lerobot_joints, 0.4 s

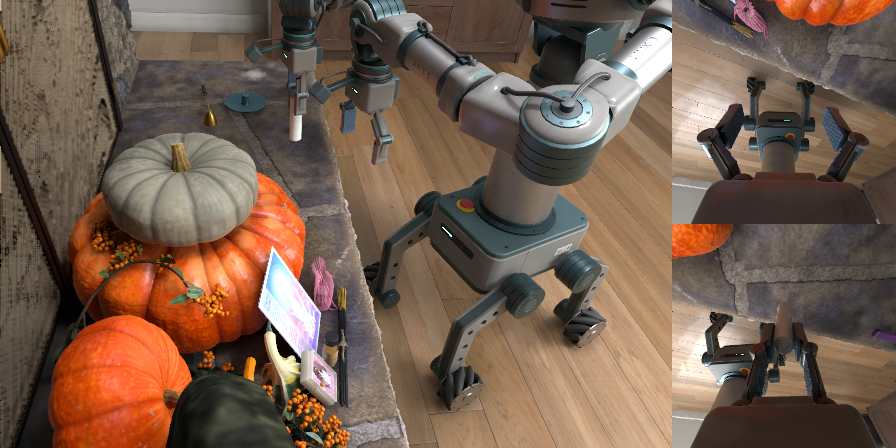R joints 45 49 -39 116 -122 102 -131, 453 -277 202, 0 1 -100, -5 -100 -1, 22. L joints 81 17 -79 104 69 -98 84, 452 -13 253, 0 0 -100, 0 -100 0, 96. Torso joints 163. Base. Camera 888 631 737, -40 -65 -65, -88 47 7
{"right_j1.pos": 44.9, "right_j2.pos": 49.3, "right_j3.pos": -39.4, "right_j4.pos": 115.6, "right_j5.pos": -122.4, "right_j6.pos": 102.3, "right_j7.pos": -131.5, "right_grip.pos": 23, "left_j1.pos": 81.5, "left_j2.pos": 16.6, "left_j3.pos": -79.3, "left_j4.pos": 104.0, "left_j5.pos": 68.9, "left_j6.pos": -98.4, "left_j7.pos": 83.7, "left_grip.pos": 100, "t1.pos": 162.6, "forward.pos": 0.0, "left.pos": 0.0, "turn_left.pos": 0.0}

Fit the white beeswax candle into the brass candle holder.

{"right_j1.pos": 44.7, "right_j2.pos": 49.5, "right_j3.pos": -39.3, "right_j4.pos": 115.5, "right_j5.pos": -122.3, "right_j6.pos": 102.1, "right_j7.pos": -131.6, "right_grip.pos": 0, "left_j1.pos": 81.5, "left_j2.pos": 16.4, "left_j3.pos": -79.4, "left_j4.pos": 103.8, "left_j5.pos": 68.9, "left_j6.pos": -98.4, "left_j7.pos": 83.7, "left_grip.pos": 100, "t1.pos": 162.7, "forward.pos": -0.2, "left.pos": -0.8, "turn_left.pos": 0.1}
